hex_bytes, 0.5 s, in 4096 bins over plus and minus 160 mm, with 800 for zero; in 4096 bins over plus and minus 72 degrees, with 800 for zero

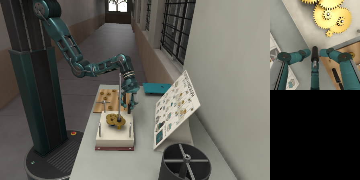R 0 485 795, 0 100 0, -61 1 79, 26, tips 0 -22 152, 19 11 152, -18 11 152. Base. Camera 586, 3 44 90, 100 -6 0

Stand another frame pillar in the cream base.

802801748800800800CCC800800800800800800800800800800800800
